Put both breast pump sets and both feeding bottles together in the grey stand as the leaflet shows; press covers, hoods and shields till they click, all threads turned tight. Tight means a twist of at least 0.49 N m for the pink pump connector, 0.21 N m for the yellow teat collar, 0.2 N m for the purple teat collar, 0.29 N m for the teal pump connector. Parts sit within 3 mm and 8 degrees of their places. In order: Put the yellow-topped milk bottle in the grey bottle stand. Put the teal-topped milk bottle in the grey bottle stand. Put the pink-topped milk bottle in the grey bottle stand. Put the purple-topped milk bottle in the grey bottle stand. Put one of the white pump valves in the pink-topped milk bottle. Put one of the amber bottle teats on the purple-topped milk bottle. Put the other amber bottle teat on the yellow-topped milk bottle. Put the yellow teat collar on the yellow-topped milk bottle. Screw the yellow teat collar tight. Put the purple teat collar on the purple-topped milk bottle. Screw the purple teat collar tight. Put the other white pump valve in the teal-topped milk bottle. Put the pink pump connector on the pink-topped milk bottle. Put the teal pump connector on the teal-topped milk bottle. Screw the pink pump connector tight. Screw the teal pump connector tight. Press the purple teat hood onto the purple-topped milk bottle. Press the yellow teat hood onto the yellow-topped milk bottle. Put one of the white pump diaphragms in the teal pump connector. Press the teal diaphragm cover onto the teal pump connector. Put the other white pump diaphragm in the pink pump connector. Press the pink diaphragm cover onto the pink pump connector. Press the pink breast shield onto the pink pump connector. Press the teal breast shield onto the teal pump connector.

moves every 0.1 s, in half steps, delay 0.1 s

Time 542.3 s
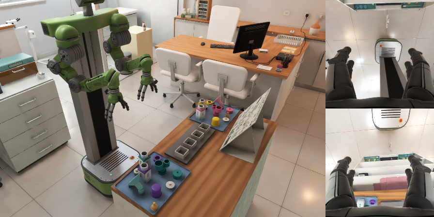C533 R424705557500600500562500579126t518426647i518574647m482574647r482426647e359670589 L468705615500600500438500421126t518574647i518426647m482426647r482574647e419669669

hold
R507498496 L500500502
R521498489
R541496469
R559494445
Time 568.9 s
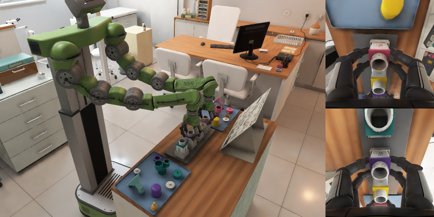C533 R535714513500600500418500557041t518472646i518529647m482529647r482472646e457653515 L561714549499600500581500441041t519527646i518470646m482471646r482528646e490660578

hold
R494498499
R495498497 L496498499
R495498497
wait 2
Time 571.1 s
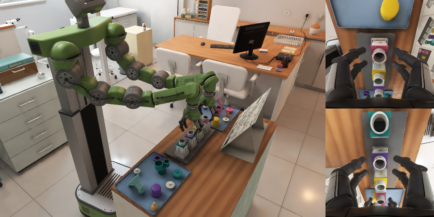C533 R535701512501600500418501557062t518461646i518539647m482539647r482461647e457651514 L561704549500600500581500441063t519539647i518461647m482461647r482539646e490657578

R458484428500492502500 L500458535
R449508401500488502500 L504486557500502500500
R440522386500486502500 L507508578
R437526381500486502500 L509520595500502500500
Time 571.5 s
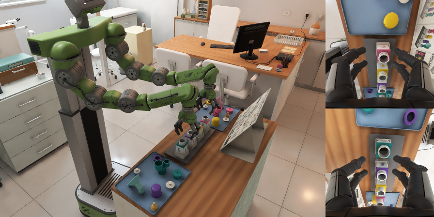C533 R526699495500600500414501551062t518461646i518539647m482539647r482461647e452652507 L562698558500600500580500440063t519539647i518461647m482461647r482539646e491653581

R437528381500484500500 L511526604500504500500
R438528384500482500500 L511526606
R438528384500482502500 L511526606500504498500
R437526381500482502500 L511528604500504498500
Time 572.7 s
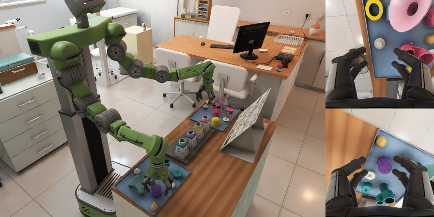C533 R490717422500600501402500519062t518461646i518539647m482539647r482461647e432659473 L570716611500600500576500435063t519539647i518461647m482461647r482539646e492661608

R484504473
R492498492
hold
hold
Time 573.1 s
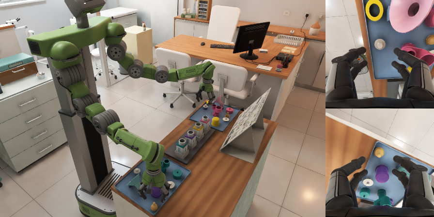C533 R487718416500600500402500518062t518461646i518539647m482539647r482461647e431657469 L570716611500600500576500435063t519539647i518461647m482461647r482539646e492662608

hold
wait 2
R500500502
hold
hold
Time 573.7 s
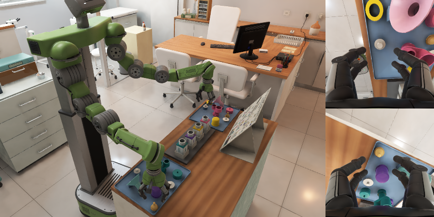C533 R488718417500600500402500518062t518461646i518539647m482539647r482461647e431657470 L570716611500600500576500435063t519539647i518461647m482461647r482539646e492662608

hold
R498502501t500506501i500494500m500494500r500506500 L496504499t500494500i500506500m500506500r500494500
R498510501t500511501i500489500m500489500r500511500 L496510499t500489500i500511500m500511500r500489500
R497520503t500512500i500488500m500488500r500512500 L498518500t500488500i500512500m500512500r500488500
R498526501t500513500i500487500m500488500r500512500 L498526500t500488500i500512500m500512500r500488500
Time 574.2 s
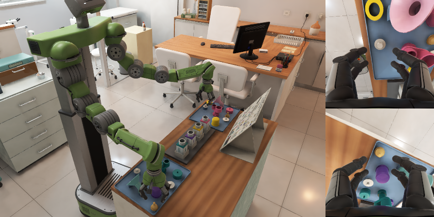C533 R488719417500600500402500518053t518466647i518535647m482535647r482465647e431658470 L569717611500600500576500435054t519534647i518465647m482465647r482535647e492662608

R498530501t500503499i500497499m500497499r500503499 L496530499t500497499i500505499m500505499r500496499
R498528501t500506498i500492498m500492498r500508498 L498528501t500493498i500510497m500510497r500490497
R498522501t500503500i500496500m500496500r500504500 L498520501t500498500i500503500m500503500r500497500
R498514501 L496514501t500497500i500504500m500504500r500496500
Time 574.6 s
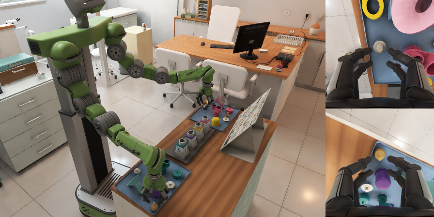C533 R488725417500600500402500518033t518476646i518525646m482525646r482474646e431660470 L570724611500600500576500435033t519525646i518476646m482476646r482524646e492664608

R498508501t500499501i500500501m500501501r500499501 Lt500501501i500499501m500499501r500502501
R496502501t500504499i500493498m500493498r500507498 Lt500499500i500503500m500503500r500498500
Rt500501500i500499500m500498500r500502500 L498498500t500500501i500499501m500498501r500501501
hold
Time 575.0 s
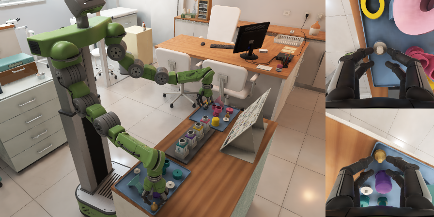C533 R488728417500600500402500518027t518478647i518521647m482522646r482478646e431661470 L569726611500600500576500435028t519522646i518479646m482479646r482522646e492665608

Rt500501501i500499501m500500501r500500501 Lt500498500i500502500m500502500r500499500
Rt500505500i500496500m500496500r500504500 Lt500495500i500505500m500505500r500495500
Ri500495500m500495500 Lt500494500
Rt500506500i500495500m500495500r500505500 Lt500495500i500505500m500505500
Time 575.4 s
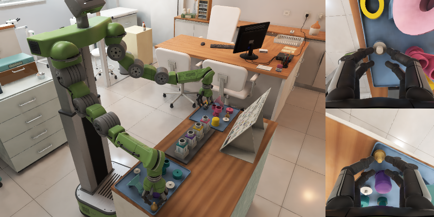C533 R488728417500600500402500518021t518482647i518518647m482519647r482481646e431661470 L570726611500600500576500435024t519520647i518480647m482480647r482521646e492665608

Rt500505500i500495500m500495500r500504500 Lt500495500i500505500m500505500r500496500
R498498501t500505500i500495500m500495500r500504500 Lt500495500i500505500m500505500r500496500
Rt500505500i500495500m500495500r500504500 Lt500495500i500505500m500505500r500496500
Rt500501500i500499500m500495500r500504500 Lt500500499i500500499m500505500r500495500
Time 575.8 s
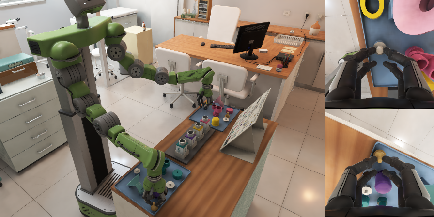C533 R488728417500600500402500518009t518488647i518513647m482513647r482486646e431661470 L570726611500600500576500435014t519514647i518485647m482486647r482516646e492665608

Rm500495500r500504500 Lt500501499i500500499m500505500r500495500
Ri500500499m500495500r500505500 Lm500505500r500495500
Rt500500499m500495500 Lm500505500r500495500
Rr500505500 Lm500505500r500495500
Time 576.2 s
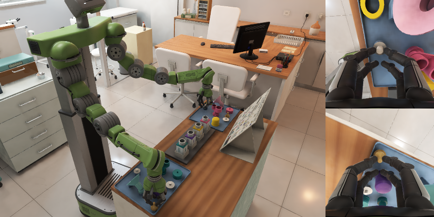C533 R488728417500600500402500518009t519488647i518513647m482507647r482491646e431661470 L570726611500600500576500435015t519515647i518484647m482491647r482510646e492665608

Rt500503499i500496499m500497499r500502499 Lr500495500
Rt500507497i500490496m500492495r500508496 Lt500497499i500504499m500504498r500497498
Rt500511496i500485494m500486492r500513493 Lt500493498i500510497m500509495r500492496
Rt500511495i500484493m500486492r500514493 Lt500490496i500515494m500515492r500487493
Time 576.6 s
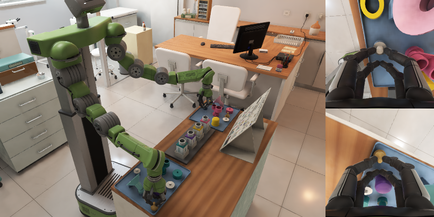C533 R488728417500600500402500518007t518489646i518512647m482505647r482493646e431661470 L570726611500600500576500435014t519515646i518485647m482494647r482507647e492665608

R496496501i500485494 L498496501t500490496i500515494r500486493
R490486500t500510496 L498490501t500490496i500515494m500515493r500486493
R480472497 L496480501
R455456491 L496464501m500514493
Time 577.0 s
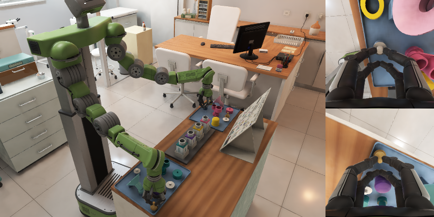C533 R487727417500600500402500518005t518490646i518511646m482504646r482493646e431661470 L570725611500600500576500435011t519513646i518487646m482496646r482507646e492664608

R427446486 L496452501
R406440481 L491450504
R396440478 L486458507
R393442475 L478474515
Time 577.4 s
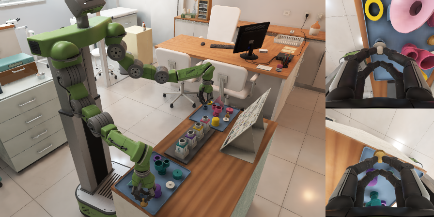C533 R474716414501600499402501518005t518490646i518512646m482504646r482493646e422662471 L569717611500600500576500435011t519513646i518487646m482496646r482507646e492663608

R393442475 L472490522
R393442475 L475498518
R394442478 L483500512
R406448479 L490500506
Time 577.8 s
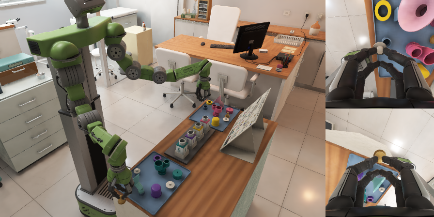C533 R452704408501600499402501518005t518490646i518511646m482504646r482493646e410659472 L565714615501600500576500435011t519513646i518487646m482496646r482507646e488664610

R424458483
R445470488
R467482494
R482492498
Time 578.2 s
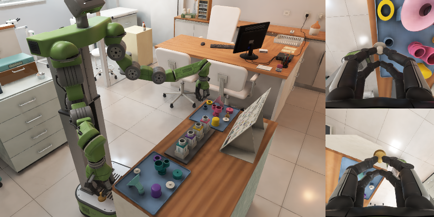C533 R436695405501600500402501518005t518490646i518511646m482504646r482493646e403653472 L563714616500600500576500435011t519513646i518487646m482496646r482507646e487665610

hold
hold
L498498501
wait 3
L500498502
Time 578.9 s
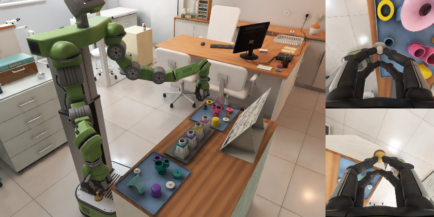C533 R434694404500600500402500518005t518490646i518511646m482504646r482493646e402652472 L564714616500600500576500435011t519513646i518487646m482496646r482507646e487665610

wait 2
L498500501
hold
B498502499
B493508496
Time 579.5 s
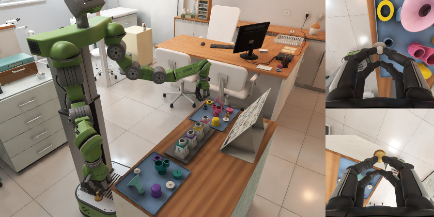C533 R434694404500600500402500518005t518490646i518511646m482504646r482493646e402652472 L564714616500600500576500435011t519513646i518487646m482496646r482507646e488665610

B486517492
B478527488
B471535485
B465542482
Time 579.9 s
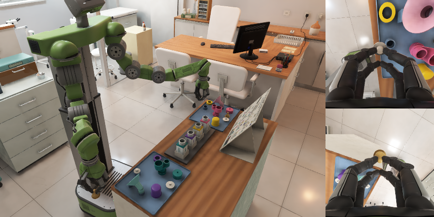C533 R428695410500600501402500520005t518490646i518511646m482504646r482493646e398652480 L563714619500600501575501434011t519513646i518487646m482496646r482507646e486665616

B461547479
B459550477
B458551477
B458551477
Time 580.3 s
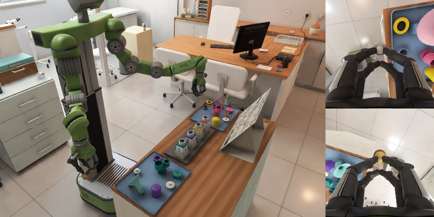C533 R412693434500600500403500526005t518490646i518511646m482504646r482493646e387652503 L559714634500600500571500429011t519513646i518487646m482496646r482507646e483665635

B460549478
B464544480
R500498500 B468538483
B474531486
